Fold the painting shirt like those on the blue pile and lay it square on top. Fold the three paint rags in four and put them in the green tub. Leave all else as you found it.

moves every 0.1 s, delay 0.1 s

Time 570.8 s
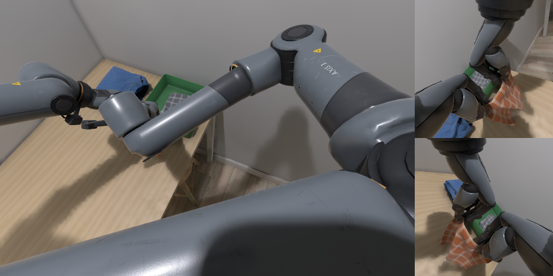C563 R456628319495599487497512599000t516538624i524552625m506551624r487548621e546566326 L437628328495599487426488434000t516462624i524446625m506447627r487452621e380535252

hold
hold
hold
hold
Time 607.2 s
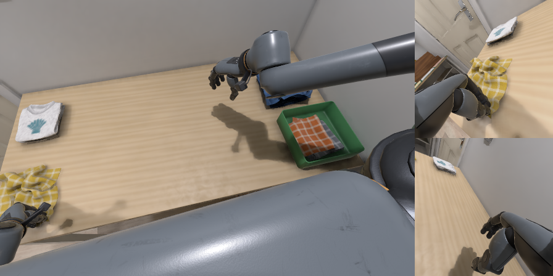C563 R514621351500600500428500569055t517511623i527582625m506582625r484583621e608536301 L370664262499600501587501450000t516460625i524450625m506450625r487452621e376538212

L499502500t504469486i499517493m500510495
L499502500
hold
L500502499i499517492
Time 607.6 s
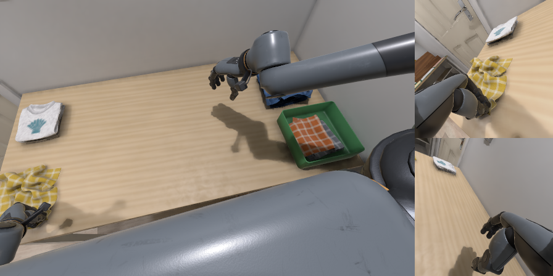C563 R515621351500600500428500569055t517511623i527582625m506582625r484583621e608536301 L370664262499600500587501451000t516456624i524450625m506453624r487452621e376538212

hold
L500503500
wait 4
L499502500
hold
hold
L500503500
hold
hold
L499498501
L499494502
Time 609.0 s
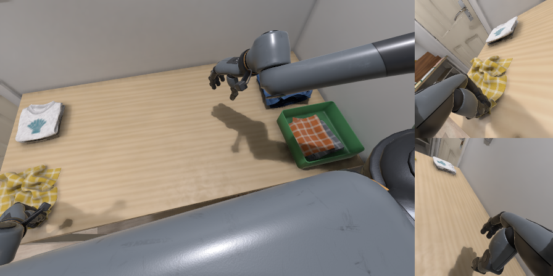C563 R515621351500600500428500569055t517511623i527582625m506582625r484583621e608536301 L370664262499600500587501451000t516456623i524449625m506453624r487452621e376538212

L499489504500501500500
L500484505
L500480507500501499500
L499479508500502499500
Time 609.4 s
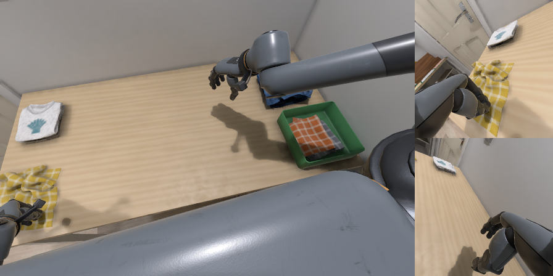C563 R515620351500600500428500569055t517511623i527582625m506582625r484583621e609536301 L370658264499600500586501449000t516455623i524449625m506453624r487452621e378533208

L498477510500502499500t501502500i500500499m500496500r500496500
L498475513500503499500
L499474517500504500500
L500474520500504500500t501495498i500505499m500499500
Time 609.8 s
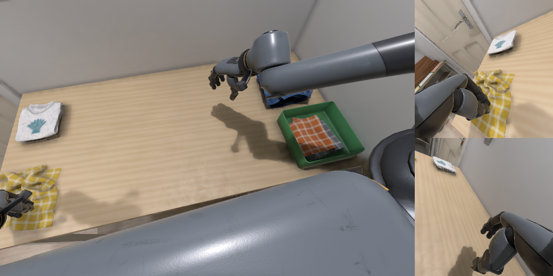C563 R515621351500600500428500569055t517511623i527582625m506582625r484583621e609536301 L369649269500600500584500446000t517457624i524447625m506450624r487449621e381529205

L501473522500504500500i500505499
L503473525500505500500t500498499i500503499m500499500
L504474527500505500500t500499499i500502499
L504474527500505500500
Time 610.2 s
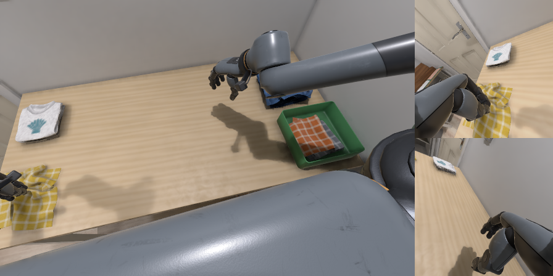C563 R515621351500600500428500569055t517511623i527582625m506582625r484583621e609536301 L370636280500600500580500440000t517457623i524447625m506450624r487449621e383524201

L505474527500505500500t500498499
L506475527501506501500
L507476527501507501500
L508477527500508500500
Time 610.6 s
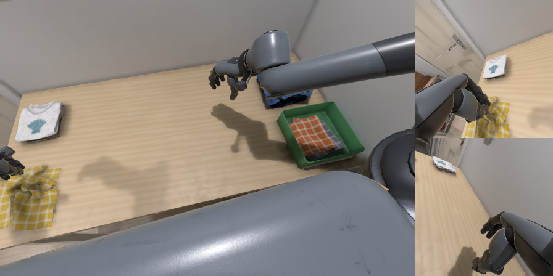C563 R515621351500600500428500569055t517511623i527582625m506582625r484583621e609536301 L372626290500600501575501434000t517457623i524447625m506450624r487449621e383524202

L510477527500508500500
L512477527501508501500
L513478527501508501500
L514478528501508500500
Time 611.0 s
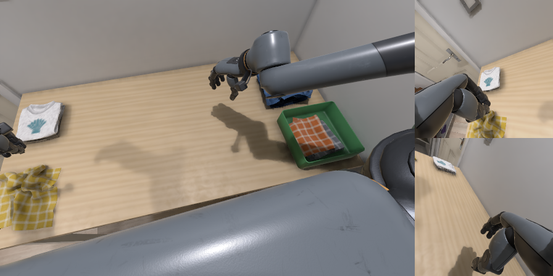C563 R515621351500600500428500569055t517511623i527582625m506582625r484583621e609536301 L377615303499600501566501425000t517457623i524447625m506450624r487449621e382524205

L515479528501508500500m500499501
L516479527501508501500
L517478526501508501500
L517478525501508501500
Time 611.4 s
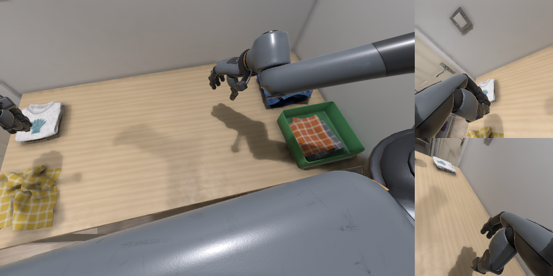C563 R515621351500600500428500569055t517511623i527582625m506582625r484583621e609536301 L383607314499600502557503418000t516457623i524447625m506449624r487449621e380526208

L517478524501509501500
L518478523501509500500i500501499
L518478523501509500500t500499499
L518477524502510501500
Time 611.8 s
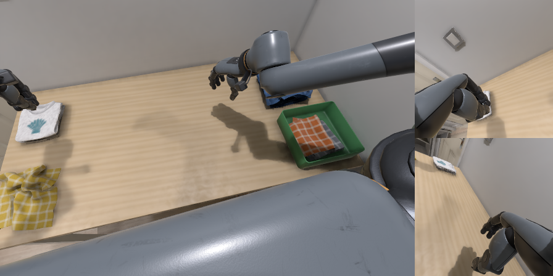C563 R515621351500600500428500569055t517511623i527582625m506582625r484583621e609536301 L392596325498600504544504411000t516457623i524447625m506449624r487449621e378528216

L519476524503511501500
L520477523503511500500
L521476523503511500500e499497516
L522476522503511501500
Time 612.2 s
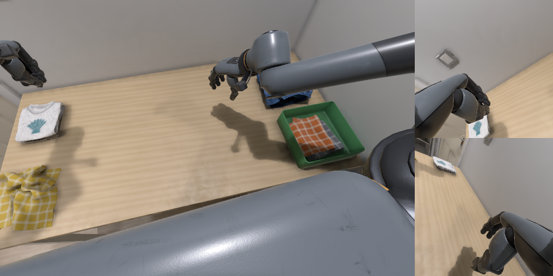C563 R515621351500600500428500569055t517511623i527582625m506582625r484583621e609536301 L400586336498600508529508405000t516458622i524447625m506449624r487449621e377528223

L523476520503511501500
L524479518502511500500
L525479515503511500500
L526480512503511501500
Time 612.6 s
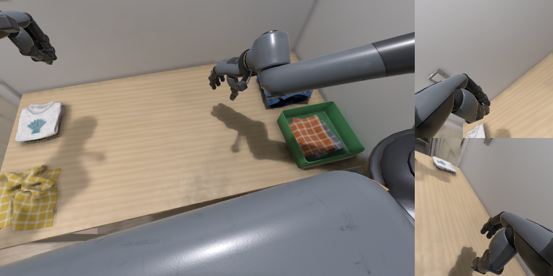C563 R515621351500600500428500569055t517511623i527582625m506582625r484583621e609536301 L409578343499599511515511402000t516458622i524447625m506449624r487449621e377527229

L527481508503511501500
L529482506504512500500t500498499
L529484504504512499500
L529486503504512499500m500501500
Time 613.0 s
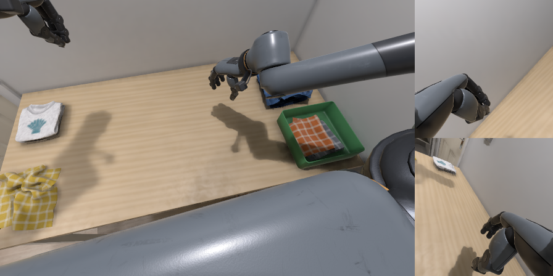C563 R515621351500600500428500569055t517511623i527582625m506582625r484583621e609536301 L421570347500599516498516401000t516458622i524447625m506449624r487449621e377527234

L528487503504512499500i500502500
L527489503503511499500
L526490502503509499500
L523491501503508499500e502496506
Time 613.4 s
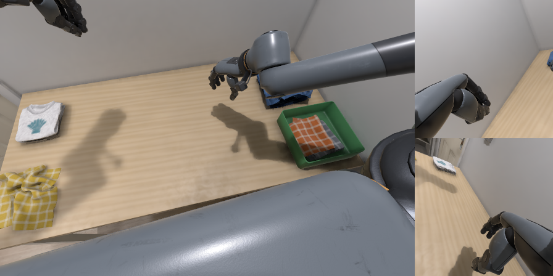C563 R515621351500600500428500569055t517511623i527582625m506582625r484583621e609536301 L433565348505598521481521404000t516458622i524447625m506450624r487449621e378526237

L521493501503508500500
L518494501502507500500
L514496500502505499500
L510497500502504499500
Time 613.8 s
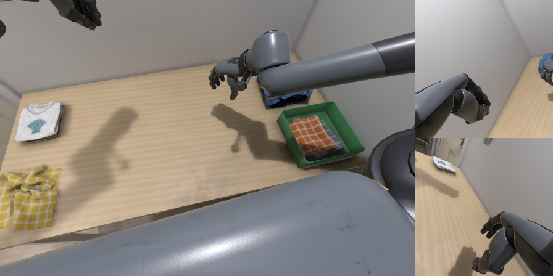C563 R515621351500600500428500569055t517511623i527582625m506582625r484583621e609536301 L443561349508597524471525408000t516458622i524447625m506450624r487449621e379525241

L505498500
L502499500
hold
hold
L495503499499498500500m500499500
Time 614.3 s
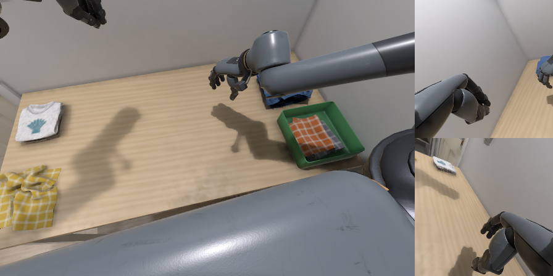C563 R515621351500600500428500569055t517511623i527582625m506582625r484583621e609536301 L444561349508596525469526409000t516458622i524447625m506450624r487449621e379525241

L489507498498496500500t499504501i500495501m500494501r500494501
L484511497498494500500t499515501i501485501m500485501r499490500
L480514495498493500500t500522501i502481501m500481501r498479500
L475518494497491500500t500519500i501487499m500487499
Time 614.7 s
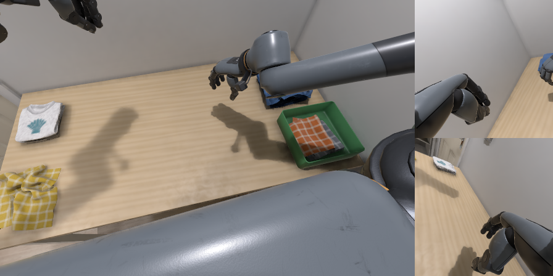C563 R515621351500600500428500569055t517511623i527582625m506582625r484583621e609536301 L439564348507597523475524406010t515466623i525439626m506441625r486442621e378526238

L472520492496490500500i501490499m500489499r499489500
L469523490496488501500t500504500r500496500
L468524489496487501500
L467525487495487500500t501500500
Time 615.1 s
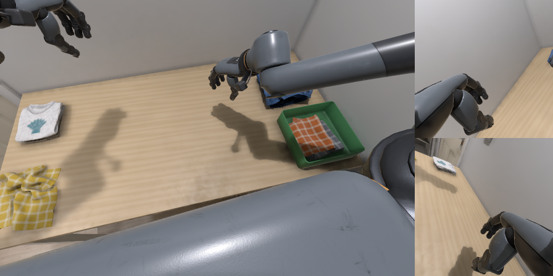C563 R515621351500600500428500569055t517511623i527582625m506582625r484583621e609536301 L426574344503598519491519402038t516481623i526426625m506427624r485427621e377528231

L466526486495487500500
L468527485495486501500t501499500i500501499
L469527484495486501500
L470527484495486501500i500501500
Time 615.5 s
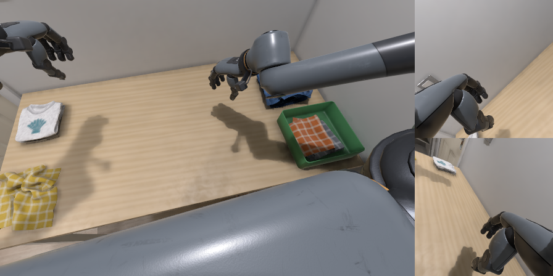C563 R515620351500600500428500569055t517511623i527582625m506582625r484583621e609536301 L414583339500599513508513401038t516480623i526426625m506426624r485427621e377528226

L472527483495486500500
L473526481497487500500
L473526479498488500500
L474526476499489500500
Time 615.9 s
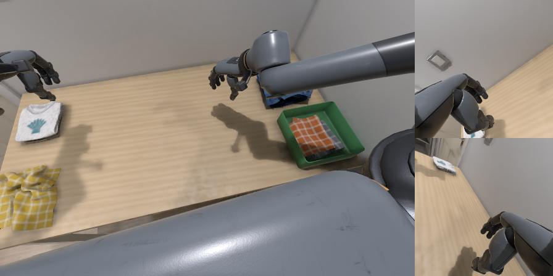C563 R515621351500600500428500569055t517511623i527582625m506582625r484583621e609536301 L400597330498600506530506405037t517480623i526427625m506426624r485427621e377529219

L475526474499489500500
L476526471499489500500
L476525469499489499500
L478526467499489499500
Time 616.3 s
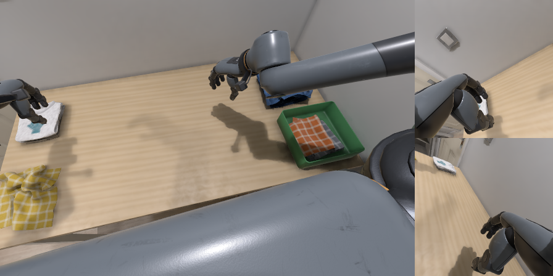C563 R515621351500600500428500569055t517511623i527582625m506582625r484583621e609536301 L390606320498600505544505410037t517480623i526427625m506426624r485427621e378528213

L479526465499489500500
L480526464499489500500
L481526464499488500500
L483527464499488499500
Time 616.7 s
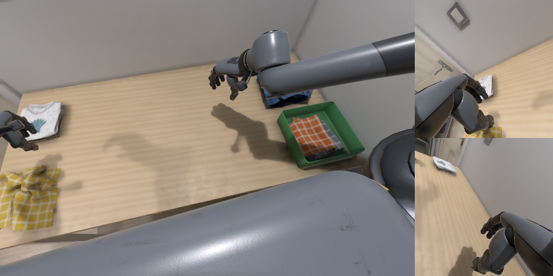C563 R515621351500600500428500569055t517511623i527582625m506582625r484583621e609536301 L380619303498600503560504420037t517480623i526427625m506426624r485427621e382525205

L484527464499489499500
L486527464499489500500
L488528465499489500500
L490529466499490500500
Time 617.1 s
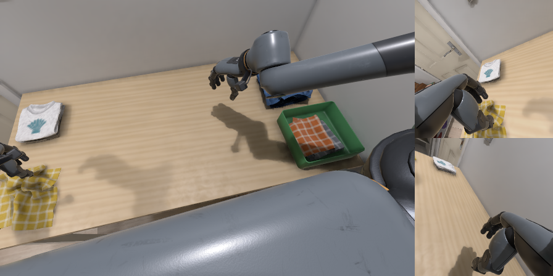C563 R515621351500600500428500569055t517511623i527582625m506582625r484583621e609536301 L374631288498600502573503432037t517480623i526427625m506426624r485427621e383524203

L492529467499491500500
L493528468500492500500
L494528470500493500500
L496527471500494500500
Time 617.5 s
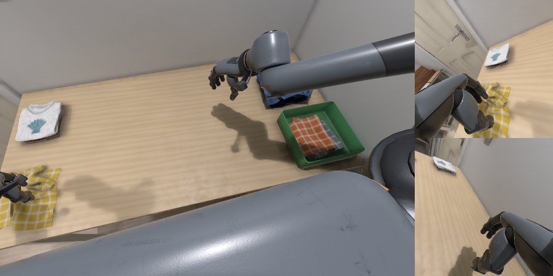C563 R515621351500600500428500569055t517511623i527582625m506582625r484583621e609536301 L370641275498600501580502440037t517480623i526427625m506426624r485427621e382525203

L497525473500494500500
L499522477500495500500
L499518481500496500500
L500514485500497500500
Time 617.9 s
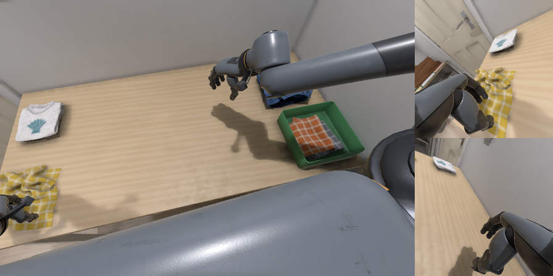C563 R515620351500600500428500569055t517511623i527582625m506582625r484583621e609536301 L369652264498600501585503448037t517480623i526427625m506426624r485427621e380529205

L500510489500498500500
L500506494
hold
L500500500
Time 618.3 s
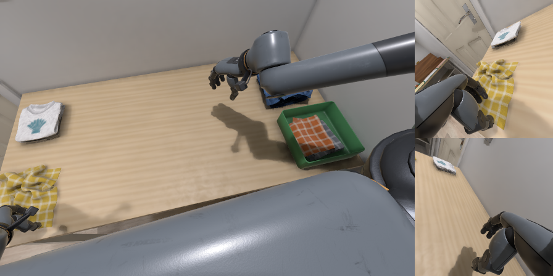C563 R515621351500600500428500569055t517511623i527582625m506582625r484583621e609536301 L369657259498600501587503450037t517480623i526427625m506426624r485427621e379532206

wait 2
L500503501
L500507502
L500509503
L500509503500499500500
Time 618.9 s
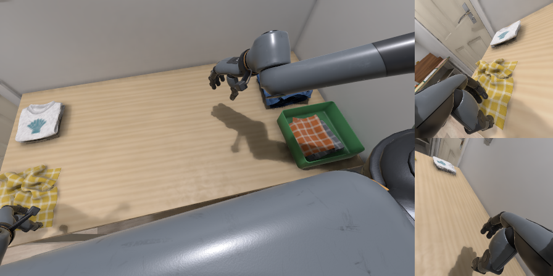C563 R515620351500600500428500569055t517511623i527582625m506582625r484583621e609536301 L369659260498600501587503450037t517480623i526427625m506426624r485427621e378534208

L500509503
L500508502
L500505501
hold
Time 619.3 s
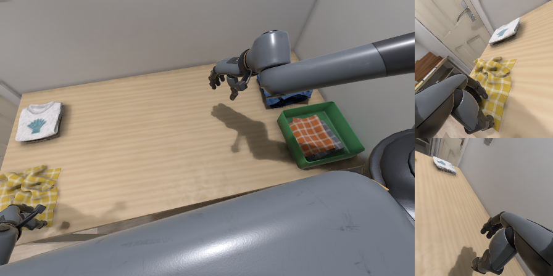C563 R515621351500600500428500569055t517511623i527582625m506582625r484583621e609536301 L369662261498600501587502451037t517480623i526427625m506426624r485427621e377537209

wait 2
L500500500
L500501500
L500503500
L500503500
L500502500
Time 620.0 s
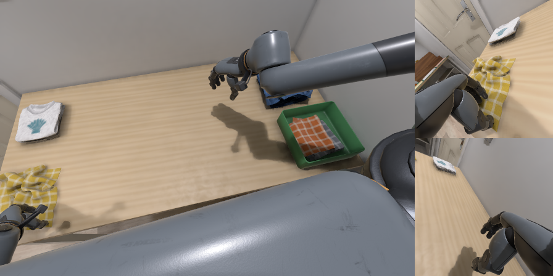C563 R515621351500600500428500569055t517511623i527582625m506582625r484583621e609536301 L369664261498600501587503451037t517480623i526427625m506426624r485427621e377538210

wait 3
L500501500
L500502500
L500502500
hold
Lt500500501
L500502500
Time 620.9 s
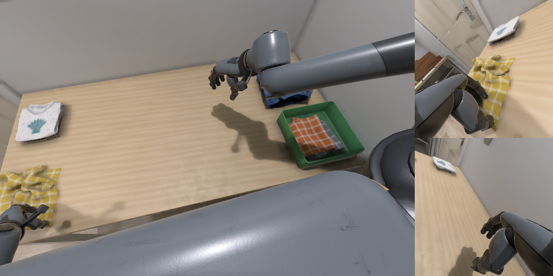C563 R515621351500600500428500569055t517511623i527582625m506582625r484583621e608536301 L369664261498600501587502451036t516480624i526427625m506426624r485427621e376538210

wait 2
Lt501497500i500503500m500502500r500504500
Lt500494500i499506500m500505500r501506500
hold
Li499506500m500505500r501506500
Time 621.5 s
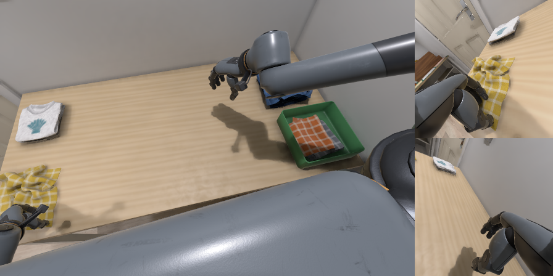C563 R515621351500600500428500569055t517511623i527582625m506582625r484583621e608536301 L369664261498600501587502451031t516478624i526431625m506429624r485431621e376538210

Lt501494500i499506500m500505500r501506500
Lt501494500i499506500r501506500
Lt501494499i499506499m500505500r501506500
Lt501493499i499506499m500505500r501506500
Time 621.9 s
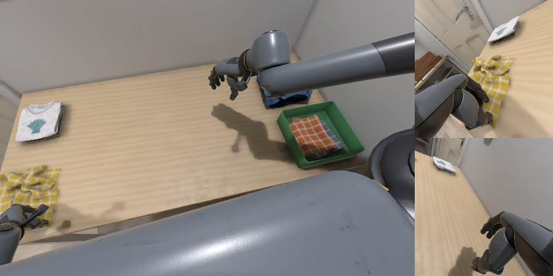C563 R514621351500600500428500569055t517511623i527582625m506582625r484583621e608536301 L369664261498600501587502451020t516473624i525438625m506435624r486438621e376538210

Lt500494500i499506500m500505500r501506500
Lm500505500r501506499
Lt500495500i500504500m500505500r501506499
Lt500494500i499506500m500505500r501506500
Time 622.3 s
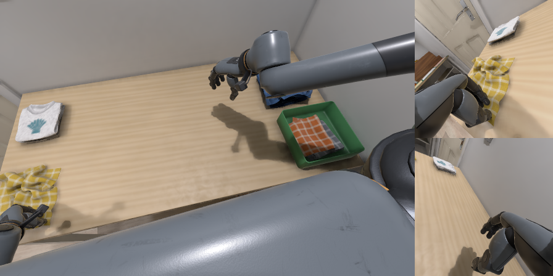C563 R514621351500600500428500569055t517511623i527582625m506582625r484583621e608536301 L369664261498600501587502451008t516468624i524445625m506442625r487446621e376538210

Lt500493500m500505500
Lt501493500i499506499m500505500r500505500
Lt501493499m500505500
Lt501492499i500503499m500505500
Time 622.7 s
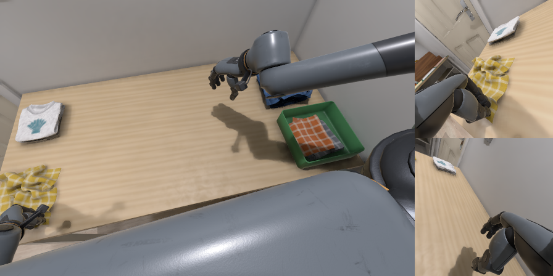C563 R515620351500600500428500569055t517511623i527582625m506582625r484583621e608536301 L369664261498600501587502451000t516462624i524450625m506447625r487451621e376538210

Lt501492499m500505500
Li500501500m500502500
Lt502487495i499508497m500503498
Lt503477490i499515494m500506496
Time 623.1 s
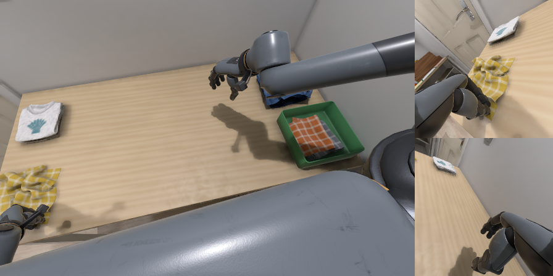C563 R515621351500600500428500569055t517511623i527582625m506582625r484583621e608536301 L369664261498600501587502451000t516459625i524449625m506451625r487453621e376538210

Lt504470485i498519491m500509495
Lt505471486
Lm500508496
L500503499t505472487
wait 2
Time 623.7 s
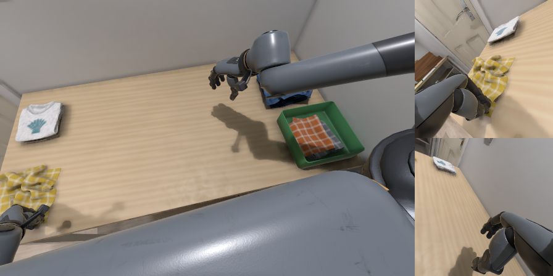C563 R515620351500600500428500569055t517511623i527582625m506582625r484583621e608536301 L369664261498600501587503451000t515456623i524450625m506452624r487453621e376539210

L499503500
hold
hold
hold
L499502499
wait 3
L500503500
L499500500
L499498500
L499496501
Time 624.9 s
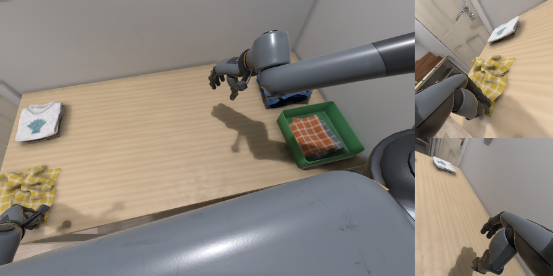C563 R515620351500600500428500569055t517511623i527582625m506582625r484583621e609536301 L368664261498600501587503451000t515456623i524450625m506451625r487453621e377538210

L499493502
L499490502
L500489501
L499490501t501502500i500499500m500498500r500496500
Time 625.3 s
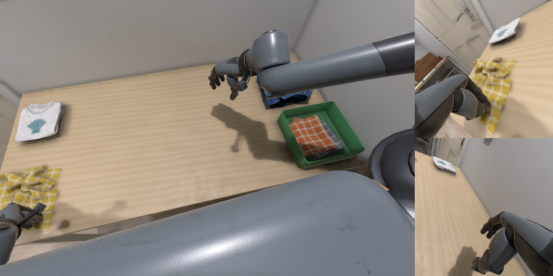C563 R515620351500600500428500569055t517511623i527582625m506582625r484583621e609536301 L368661262498600501587503451000t515456623i524450625m506451625r487453621e378535208

L499490502
L499490502t501501500m500498500
L499490502t502490497i499506498m500502499
L499491502m500502499
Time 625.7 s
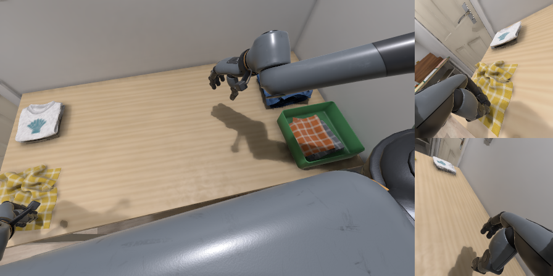C563 R515620351500600500428500569055t517511623i527582625m506582625r484583621e609536301 L368656262498600501587503451000t516458624i524448625m506449624r487449621e379532206

L499492502t501497499i500503499m500500499
L499495501t501499500i500502499m500499500
L500498500t500499499
Lm500501500
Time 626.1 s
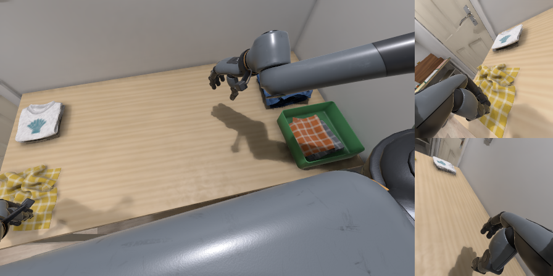C563 R515620351500600500428500569055t517511623i527582625m506582625r484583621e609536301 L367654263498600501587503451000t516458624i524447625m506449624r487449621e380530206

Lm500501500
Lt501497499
Lt501496499i500503499
Li500502499r500499500
L500501499500498500500t500502500i500497500m500495500r500494501
L500502498500495500500t500513500i501488501m500488500r499490500
L500504498500492500500t501517500i502482500m500483501r498481500
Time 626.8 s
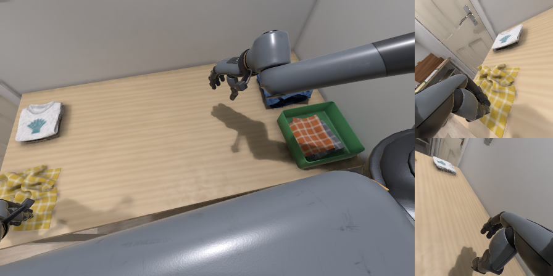C563 R515620351500600500428500569055t517511623i527582625m506582625r484583621e609536301 L367654263498600501588503452000t516458623i524447625m506449624r487447621e380530206

L500505498500490500500t500519500m500489499
L499505497500488500500i501490499m500489500r499489500
L499505497500488500500
L499505497499489500500t500502501
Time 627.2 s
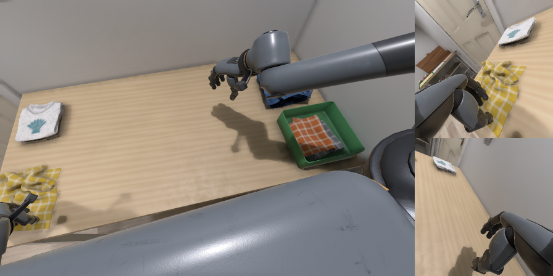C563 R515621351500600500428500569055t517511623i527582625m506582625r484583621e609536301 L367656261498600501594502467031t516478623i526429625m506431624r485429621e378533208

L499504497499489500500t501500500
L500505497500488500500
L500505497500488500500
L500505497500489500500
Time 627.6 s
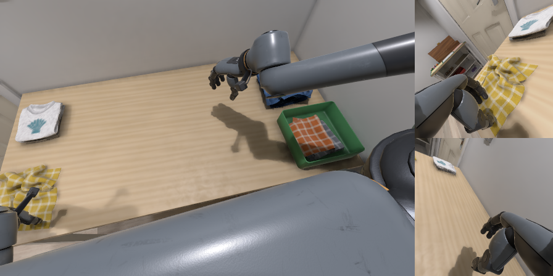C563 R515620351500600500428500569055t517511623i527582625m506582625r484583621e609536301 L367658260498600500598502482034t517479623i526428625m506428625r485428621e377535209

L499504497500490500500
L499503498500491500500
L500503498500493500500
hold
